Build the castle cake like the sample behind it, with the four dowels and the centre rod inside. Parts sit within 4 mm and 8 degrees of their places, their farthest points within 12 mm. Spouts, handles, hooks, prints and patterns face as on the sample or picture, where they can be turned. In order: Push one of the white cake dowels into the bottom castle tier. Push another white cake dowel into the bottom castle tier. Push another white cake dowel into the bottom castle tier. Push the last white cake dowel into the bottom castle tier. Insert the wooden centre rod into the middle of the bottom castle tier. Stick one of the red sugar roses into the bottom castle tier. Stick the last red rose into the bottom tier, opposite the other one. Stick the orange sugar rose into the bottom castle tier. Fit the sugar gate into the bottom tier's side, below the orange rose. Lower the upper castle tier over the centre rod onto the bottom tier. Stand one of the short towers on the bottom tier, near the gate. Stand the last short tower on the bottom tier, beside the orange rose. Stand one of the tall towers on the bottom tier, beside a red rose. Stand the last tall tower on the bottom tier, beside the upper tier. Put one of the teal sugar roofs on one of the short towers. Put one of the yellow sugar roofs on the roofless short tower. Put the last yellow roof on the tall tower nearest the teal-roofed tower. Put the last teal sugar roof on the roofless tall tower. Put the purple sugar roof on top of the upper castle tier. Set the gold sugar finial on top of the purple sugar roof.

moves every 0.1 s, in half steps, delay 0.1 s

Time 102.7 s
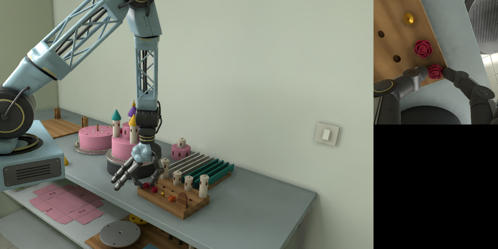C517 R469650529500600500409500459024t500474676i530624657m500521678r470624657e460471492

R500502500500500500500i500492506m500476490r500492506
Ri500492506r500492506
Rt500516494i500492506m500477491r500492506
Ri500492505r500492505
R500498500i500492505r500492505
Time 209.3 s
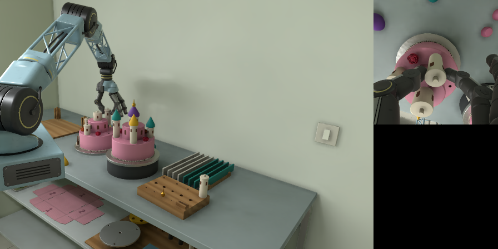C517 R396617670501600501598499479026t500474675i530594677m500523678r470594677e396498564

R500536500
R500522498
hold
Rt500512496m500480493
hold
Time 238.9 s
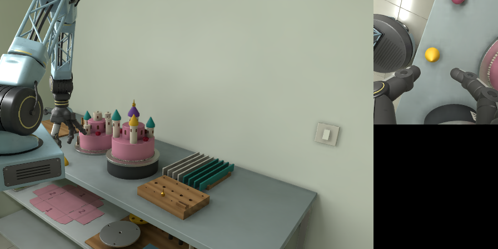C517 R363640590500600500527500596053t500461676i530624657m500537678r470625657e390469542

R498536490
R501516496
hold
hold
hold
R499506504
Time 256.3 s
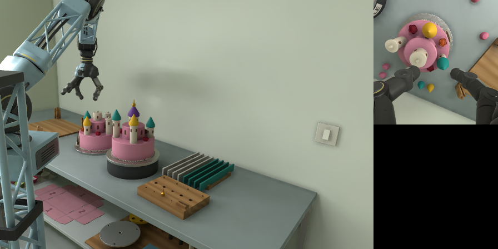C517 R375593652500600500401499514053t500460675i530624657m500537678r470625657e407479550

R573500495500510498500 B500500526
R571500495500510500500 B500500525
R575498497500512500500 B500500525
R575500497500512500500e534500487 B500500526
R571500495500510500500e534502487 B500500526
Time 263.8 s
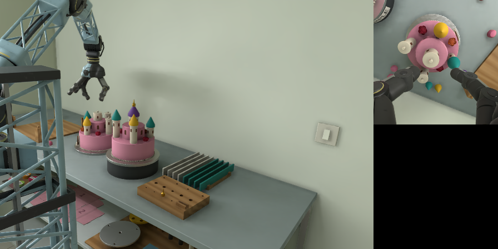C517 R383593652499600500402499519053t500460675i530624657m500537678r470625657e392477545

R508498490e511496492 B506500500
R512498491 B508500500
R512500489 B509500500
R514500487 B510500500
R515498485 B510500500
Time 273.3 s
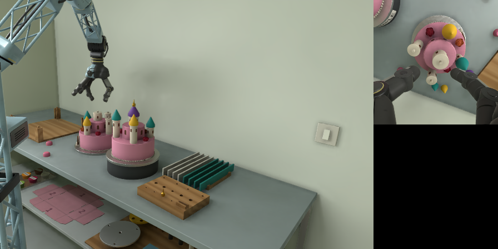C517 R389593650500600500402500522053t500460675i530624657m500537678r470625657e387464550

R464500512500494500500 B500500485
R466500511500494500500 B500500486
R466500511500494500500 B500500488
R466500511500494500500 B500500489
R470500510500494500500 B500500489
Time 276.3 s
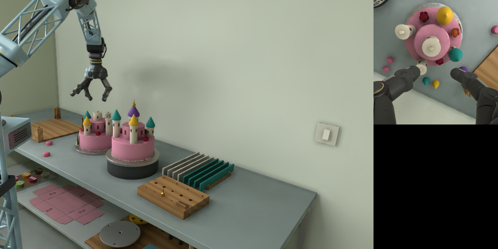C517 R385597662500600500400500510053t500460675i530624657m500537678r470625657e391470559

R504560587500470500500
R504560589502468500500
R506562589502468498500e512588569
R506560589502468498500
R506560589502468500500
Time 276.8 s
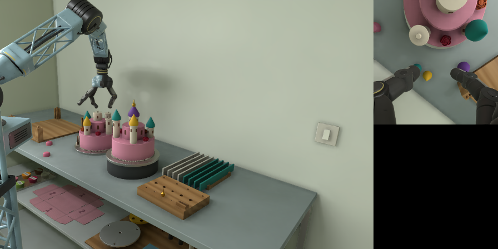C517 R386613686500600499402500481053t500460675i530624657m500537678r470625657e396493580

R504560589504470499500
R504560589504472499500
R506558587502474498500
R504552577502480498500
R503542561504484499500
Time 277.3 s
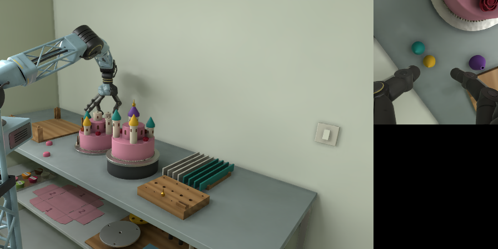C517 R388629709499600499410499456053t500460675i530624657m500537678r470625657e392520598

R504528538504490499500
R502524520
R500534508
R498548502
R502546500
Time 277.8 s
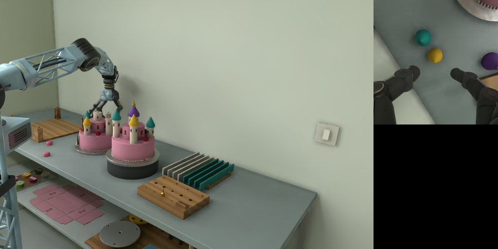C517 R388639717500600500413500451053t500460675i530624657m500537678r470625657e386535606

R502534500
R500514500
hold
hold
R500500500
R500502500e506506499
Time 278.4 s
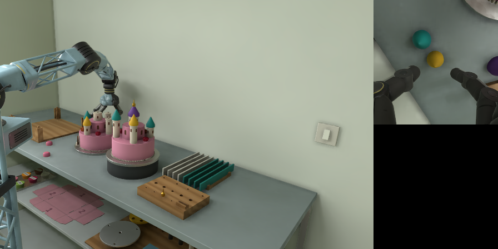C517 R388645717500600500413500451053t500460675i530624657m500537678r470625657e386538607

R500508498
R500518498
R500532498
R498542500
R500546500
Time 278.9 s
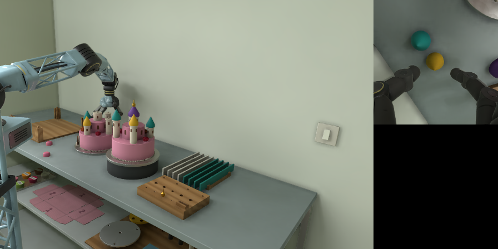C517 R388650716500600500413500451053t500460675i530624657m500537678r470625657e387543607

R500544500t500501501m500498500
R500534500t500500501
R500522500t500503500i500499501m500494499r500498502
Rt500501500i500500499m500499500r500501500
Rt500502499m500497499r500500501
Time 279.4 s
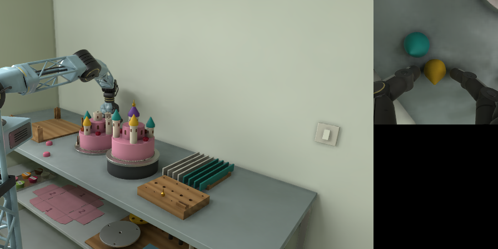C517 R388659716500600500413500451049t500461676i530624657m500534678r470624657e386547608

R500502500t500505499i500498502m500494499r500497503
Rt500508499i500494505m500489498r500493506
Rt500509498i500492506m500488497r500493506
Rt500509498i500492506m500489497r500492506
Rt500509499i500492506m500490498r500492506
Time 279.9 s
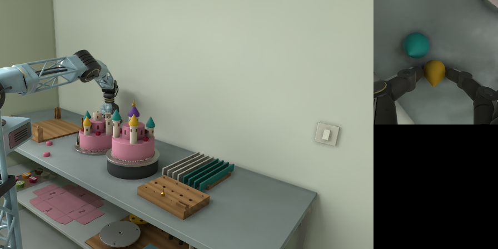C517 R388659716500600500413500451036t500466675i530617663m500526676r470618662e386547608

Rt500508499i500492505r500492506
Ri500492505m500490498r500492505
Rt500508498i500492505m500488497r500492505
Ri500492505r500494504
R500498500i500492504r500493504
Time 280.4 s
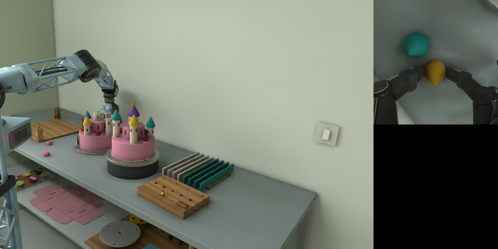C517 R388659716500600500413500451035t500468675i530607669m500526677r470607670e386547608

R500488500i500491504
R500472500t500509498i500492504r500497501
R502442498r500497501
R501418496500502500500r500497501
R504402481500510500500r500496502e521426473
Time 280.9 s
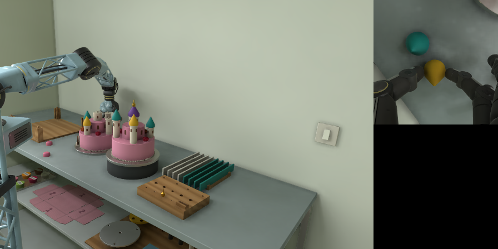C517 R388651716500600500413500451035t500468675i530595676m500526677r470600674e387539607

R506402460500520500500t500508498r500496502
R512406440500532500500
R513414428498542500500
R514422421498552502500
R513426418500560502500
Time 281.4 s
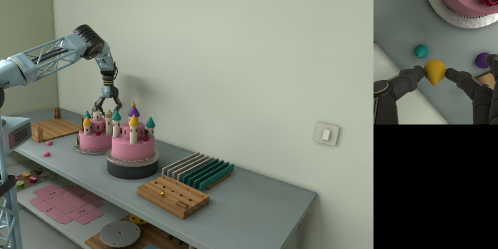C517 R390628705501600501404501472035t500468675i530594676m500526677r470596676e393517596

R514428413500566500500
R516432411498568500500e502404430
R516440411498562502500
R517450415498556502500
R512468430498542500500
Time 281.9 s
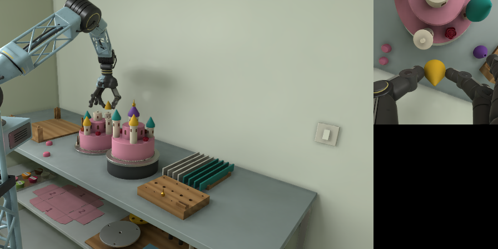C517 R394610682501600502405501530035t500468675i530594676m500526677r470595676e395489577

R506488452498526500500
R505512474498514500500
R504522489
R500516498
R498506500
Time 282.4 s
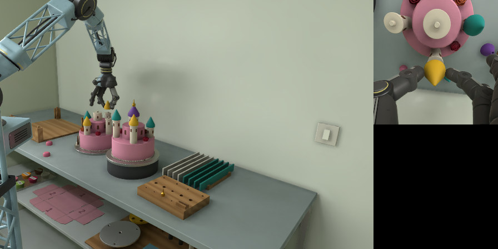C517 R396608670501600501414501551035t500468675i530594676m500526677r470595676e393480569

hold
hold
R500504500500500502500
R500508500501500504500
R502512500
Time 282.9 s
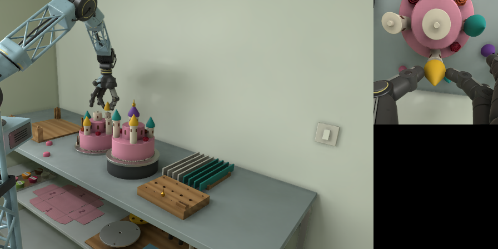C517 R396609670501600501414500551035t500468675i530594676m500526677r470595676e394481570

R502512500
R498512500
R498512500
R500512500
R500510500
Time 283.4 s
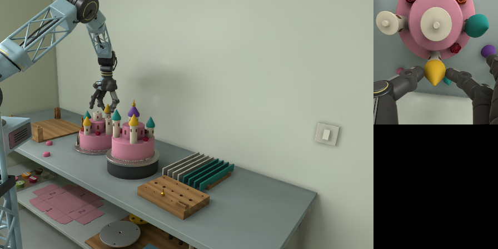C517 R396613670499600501414499551035t500468675i530594676m500526677r470595676e395483571

hold
R500502500
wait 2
Rt500506499m500490497
Rt500502499m500497499
Rt500499500m500501500
hold
Rt500499500m500501500
Rt500499500
Rt500497500m500503500
Rt500492500i500510495m500509500r500510495
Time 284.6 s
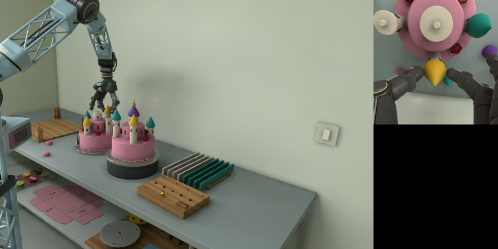C517 R396614670499600501414499551040t500466675i530594676m500529678r470595676e395483571

Ri500519489r500517491
Rt500496500i500520488r500519489
R500498500i500519487r500514490
R500486500t500501500i500514490r500509493
R500470500i500508494r500509493
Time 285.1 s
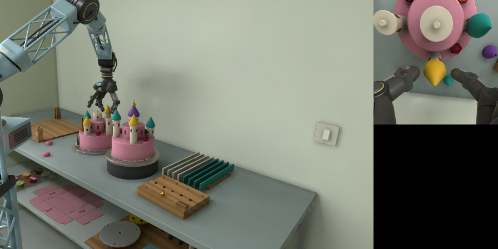C517 R396613670499600501414499551054t500460675i530619661m500537678r470616664e395483571

R500448500i500505496r500508493
R500436502
R501448514r500503497
R502476530498502500500
R505514554498504500500e506542540
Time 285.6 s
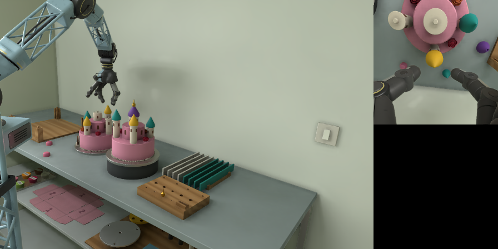C517 R396601672499600501414499551053t500461675i530624657m500537678r470624657e393478568

R508542570500504500500
R510562578500504500500
R509570582500506498500
R507578580500506498500
R508582578502506498500
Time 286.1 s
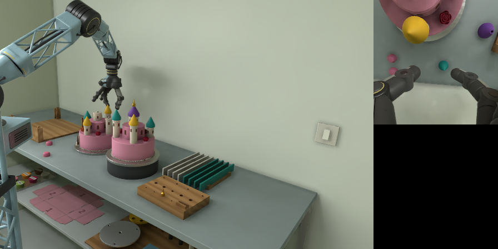C517 R399614692499600499416500555053t500461675i530624657m500537678r470624657e393496584

R509586572
R508588566502504500500
R506590556
R504584540
R503564522
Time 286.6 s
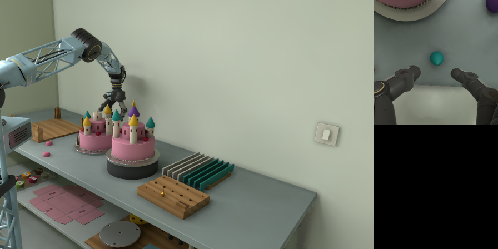C517 R401638709499600499418500558053t500461675i530624657m500537678r470624657e389524601

R502540510e502532508
R500518502e504512501
Re504500497
hold
hold
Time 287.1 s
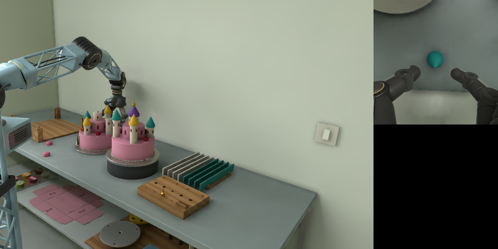C517 R401645711499600500418500558053t500461675i530624657m500537678r470624657e389532604

R498508500
R498518500
R498532500500502498500
R500540500
R500546500
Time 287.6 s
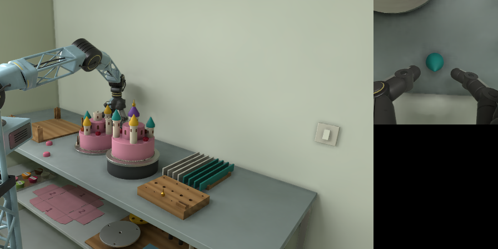C517 R401651711500600500419500559053t500461675i530624657m500537678r470624657e388536605

R500544500t500501500m500499500
R500534498
R500522500t500504499i500498502m500494499r500498502
Rt500502500i500501499m500498500r500501500
Rt500502500i500499500m500497500r500500501
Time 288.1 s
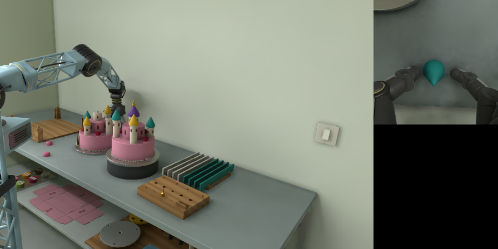C517 R400659711500600500419500559048t500463675i530624658m500534677r470624658e388541607

Rt500505500i500497503m500493499r500495504
Rt500501501i500501499m500498501r500500499
Rt500504501m500497501r500502498
Rt500504501m500497501
Rt500505500m500496500
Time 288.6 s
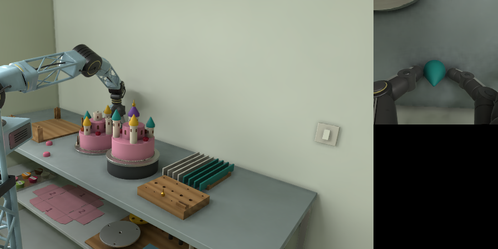C517 R400659711500600500419500559042t500466676i530622660m500531678r470624657e388541607

Rt500505500m500495500
Rt500502499m500497499
Rt500505499i500502498m500492498r500496503
R500502500t500508497i500498502m500487496r500493506
Rt500509497i500494505m500486496r500493506
Rt500510497i500492506r500492506
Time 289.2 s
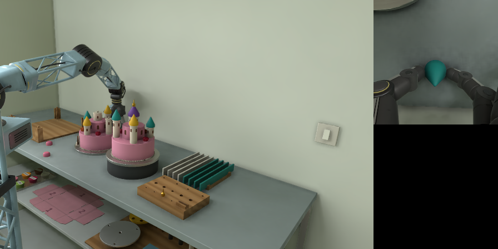C517 R400659711500600500419500559035t500469676i530619662m500528678r470620660e388541607

Rt500509498i500492506r500492506
Ri500494505r500492506
Ri500494504r500492505
Ri500497502r500492505
R500498500r500492505
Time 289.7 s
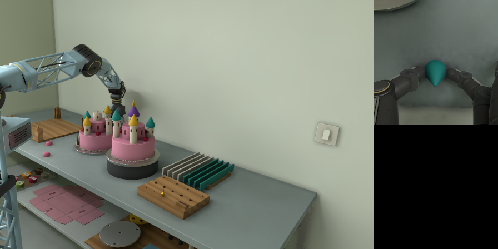C517 R400659711500600500419500559035t500470676i530606672m500528678r470607670e388541607

R500488500m500486496r500492505
R500474498r500492504
R501448494502502500500
R501424487500504500500i500502498r500495502
R502406479500508502500e513424473
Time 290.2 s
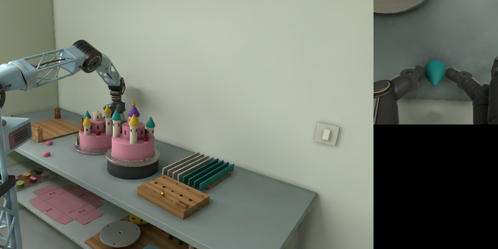C517 R401651710501600501419500559035t500470676i530605672m500527678r470598675e388536605

R500402471500512502500e515416464
R501398465500516500500e511412463
R500398463498520500500
R500400459498522500500
R502406453498526500500
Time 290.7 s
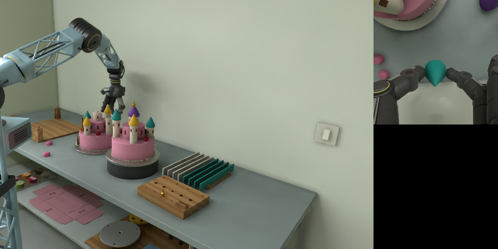C517 R401622700501600501430500572035t500470676i530602674m500527678r470596676e390508593

R503408444498534500500
R501414438500542502500
R503426428500552502500
R503440418498560500500
R502462414498562500500e483426440
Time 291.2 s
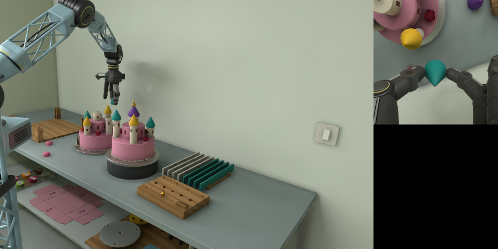C517 R402601682501600501466499594035t500470676i530602674m500527678r470596676e386483578

R502482414498564500500
R506500413498564502500
R506510411498564502500
R503516405498564500500
R503518405498560500500
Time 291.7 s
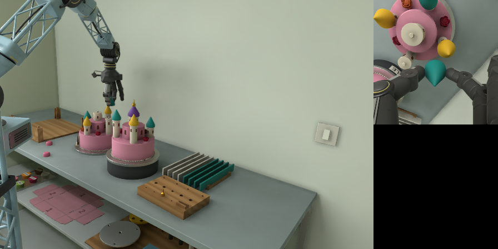C517 R403601658501600500526500597035t500470676i530602674m500527678r470596676e380467564

R503516418498546500500
R505514436498532500500
R502516461498518500500
R500518482500508500500
R499522494
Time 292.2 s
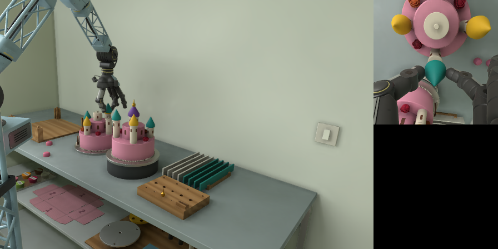C517 R403605644500600500551500586035t500470676i530602674m500527678r470596676e377462558

R500522500
R500514500
hold
R500500500
hold
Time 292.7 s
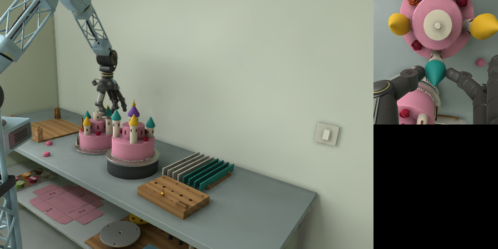C517 R403609643501600500551500586035t500470676i530602674m500527678r470596676e378463560

hold
hold
R500502502498500500500
R503506504
R503510504498500502500
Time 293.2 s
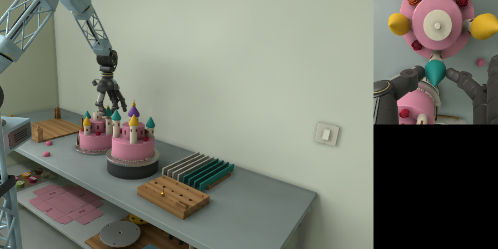C517 R404610644500600499551501586035t500470676i530602674m500527678r470596676e378464561

R502512500
R500512500
R500512500
R500512500e509506502
R500510498
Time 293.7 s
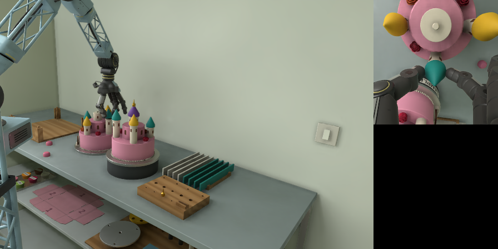C517 R404613644499600498551502586035t500470676i530602674m500527678r470596676e379466562

R500506500
hold
hold
hold
Rt500507498i500505497m500490497r500499501
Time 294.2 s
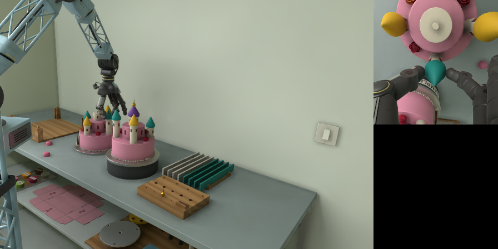C517 R404614644499600499551502586035t500470676i530602674m500527678r470596676e380466562

Rt500502499i500502499m500497499r500499500
Rt500499500i500501500m500501500r500500499
Ri500499500r500501500
Rt500499500r500501500
Rt500499500i500498501m500501500
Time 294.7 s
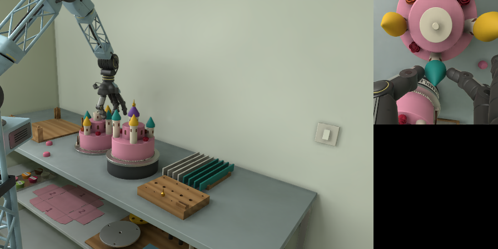C517 R404614644499600499551502586038t500468676i530601674m500529678r470597676e380466562

Rt500497500i500501500m500503500r500505498
Rt500492500i500509495m500508500r500513493
Rt500493500i500514491r500517490
Rt500495500i500518487m500505500r500519487
Ri500513490r500515489
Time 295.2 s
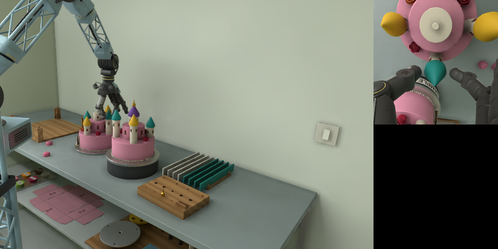C517 R404614644499600499551502586052t500461676i530613667m500536678r470612667e380466562

Ri500506495r500511491
R500498500i500505496r500507495
R500488500i500505496
R500474500t500498500i500505496m500502500r500502498
R498454500t500495500i500505495m500505500
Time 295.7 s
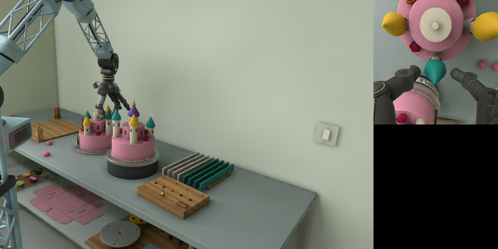C517 R404611644499600499551501586053t500461676i530622660m500537678r470624657e380465561

R493440506500502500500t500495500m500505500
R480444521500504500500i500503497m500504500
R464456540500508500500i500505496
R447474560500514500500
R433488571500518500500t500499500
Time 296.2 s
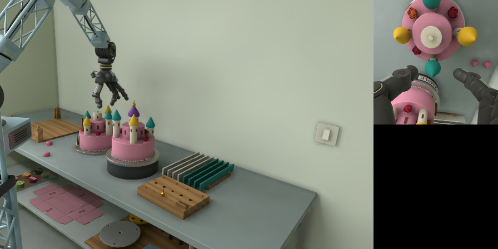C517 R398599650499600499555501583062t500456676i530623659m500542678r470624657e375462559

R428500576500520500500i500501499
R429508578500522500500e473528555
R430516576500522500500e473532557
R432526574502522500500e471536557
R435538571502522500500e470542560
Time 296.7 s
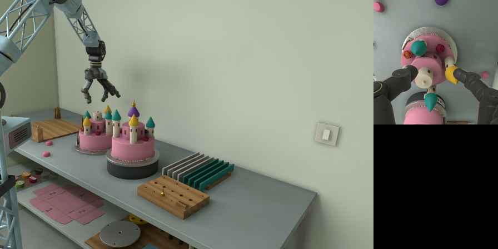C517 R379601670499600498571502571063t500456676i530625657m500542678r470624657e367468573

R439550568502520500500e470548561
R444562563502518500500e472552561
R448572556502516500500e473556559
R453578551502514500500e475558556
R457582548502512500500e477562554
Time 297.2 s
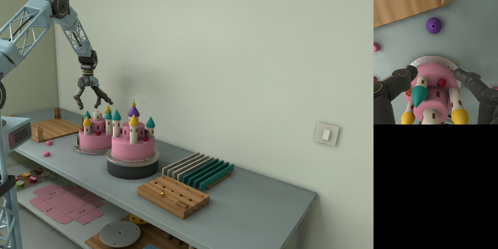C517 R363619689499600499583501556063t500456676i530625657m500542678r470624657e358485593

R458586544502510500500e478564552
R461588539504508499500e480566549
R468584533504506499500
R477574527502506500500
R485554517
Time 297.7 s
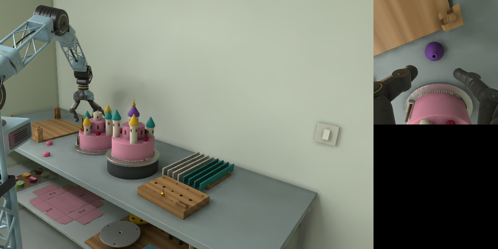C517 R353641699500600499587501549063t500456676i530625657m500542678r470624657e352503606

R493534508
R500516500
hold
hold
hold
R500506498
